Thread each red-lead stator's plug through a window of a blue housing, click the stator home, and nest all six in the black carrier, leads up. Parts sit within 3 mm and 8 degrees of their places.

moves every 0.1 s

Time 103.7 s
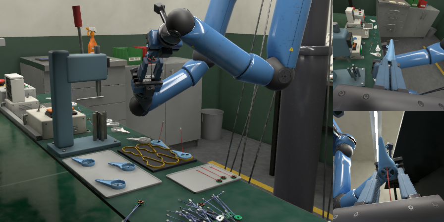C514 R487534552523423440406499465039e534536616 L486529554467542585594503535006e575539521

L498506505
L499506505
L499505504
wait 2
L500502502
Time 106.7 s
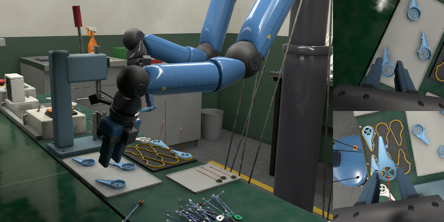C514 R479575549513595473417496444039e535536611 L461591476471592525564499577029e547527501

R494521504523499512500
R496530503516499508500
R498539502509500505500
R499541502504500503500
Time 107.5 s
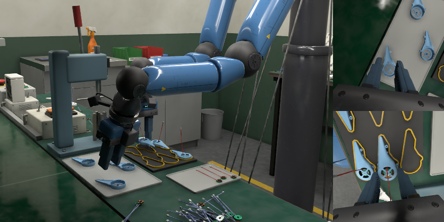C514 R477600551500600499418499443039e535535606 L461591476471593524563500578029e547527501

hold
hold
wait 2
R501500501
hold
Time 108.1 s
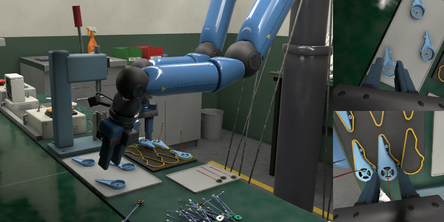C514 R477600551500600499418499443039e535535606 L461591476471593524563500578029e547527501

hold
R500499500
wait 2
R500501500 L496504503
R500503500 L492510506
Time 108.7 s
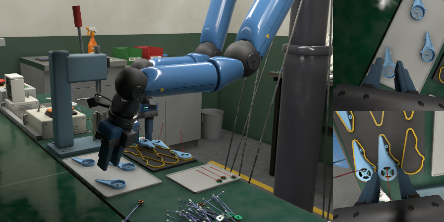C514 R477601551500600499418499443039e535535606 L459593477471593524563500578029e546527501

R499505500 L489517509
R499506499 L487521511
R500505499 L487520510
R500503500 L491517508
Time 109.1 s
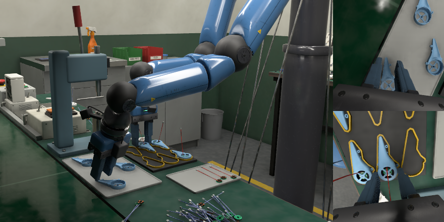C514 R477603551500600499418499443039e535534606 L454602481471593524563499577029e540523500

L496511504
L498506502
R501500500
L500500500
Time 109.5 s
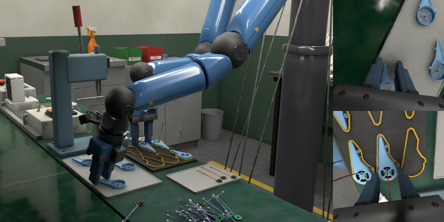C514 R477603551500600499418499443039e535534606 L453604482471593524563500578029e538522500

R501500500500500499510 L500500500500500500482
R500500500500500499503
hold
L501499500
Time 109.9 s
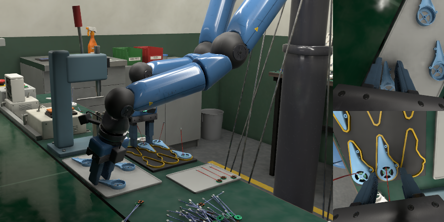C514 R477603550500600499418500443048e534534605 L453604482471593524563500578022e538521500

hold
R501499501
hold
L500500500500500500494
hold
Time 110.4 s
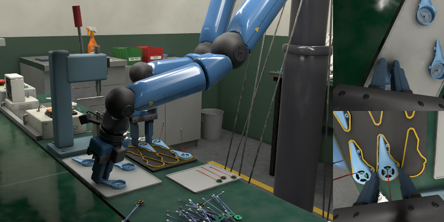C514 R477603551500600499418500443042e535534606 L453604482471593524563500578016e538522500

hold
R500496500 L500495500500500501500
R500489500 L501488502501501502500
R500478500 L506479508504502505500
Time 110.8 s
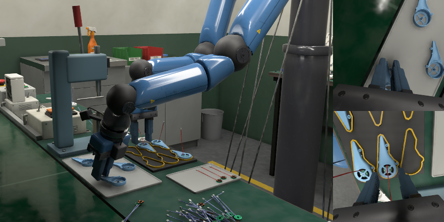C514 R477600551501600499418500443042e535534606 L453600483469592525564500577016e540523501

R501467500 L512471515509504510500
R501458499499500500500 L520466524514506516500
R502455498497500498510 L526463531518508521500
R505462496492500494500 L528461534520509523500
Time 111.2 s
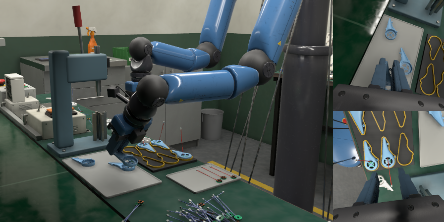C514 R478582550502600495418499443042e535535606 L463585494451573547571502571016e557533506

R508472493487500490500 L528460534520509523500
R510481490482500486500 L529460534520509523500
R511486488478500484500 L530459533521509524500
R512487488476501483500 L531458533521509524500
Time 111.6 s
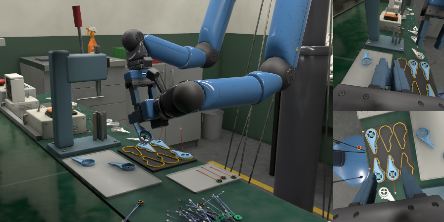C514 R482573545523591466418500443052e533535610 L476567508440536571578508562016e574538513

R513487488475501483500 L532458532520509524500
R513486489475500483500 L532458531520509523500
R512485489476500483500 L533458530521509523500
R512485489476501482500 L533460529520509523500
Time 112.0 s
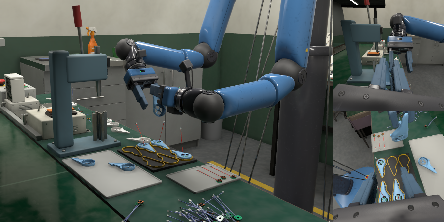C514 R488567540543564437417500444052e533536614 L491549522445492583581518556016e584540521

R511484490476501482500 L530464526518508521500
R511483491475500483500 L523473519514506516500
R511483491475500484500 L515482511510504511500
R510484492477501484500 L508491505
